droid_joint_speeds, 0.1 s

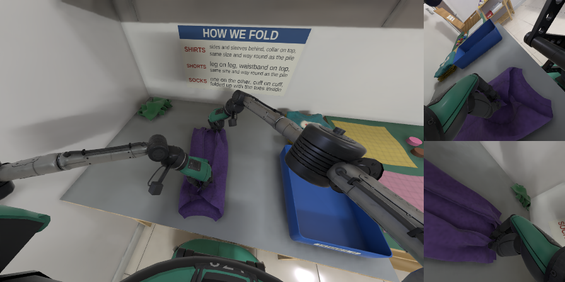R joints 76 -6 -74 25 95 -55 -68, 625 70 32, 12 -4 -99, 12 99 -3, 0, tips 15 40 125, 22 52 126, 3 49 126, -13 47 122, -28 49 109. L joints 56 63 -78 125 80 -47 -31, 330 89 39, 0 0 -100, -8 100 0, 0, tips 16 -37 124, 21 -52 126, 5 -51 126, -13 -47 122, -28 -49 109. Torso joints 259. Base. Head 9 43. Camera 128 13 529, 64 11 -76, 15 -99 -2

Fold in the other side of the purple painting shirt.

[-0.01, 0.02, -0.03, 0.06, -0.06, 0.08, 0.04, 1.00, 0.000, 0.000, 0.000, 0.000, 0.000, 0.000, 0.000, 0.000, 0.000, 0.000, 0.000, 0.000, 0.000, 0.000, 0.000, -0.03, 0.03, -0.01, 0.01, -0.02, 0.03, -0.02, 1.00, 0.000, 0.000, 0.000, 0.000, 0.000, 0.000, 0.000, 0.000, 0.000, 0.000, 0.000, 0.000, 0.000, 0.000, 0.000, 0.000, 0.000, 0.000, 0.00, 0.00, 0.00]
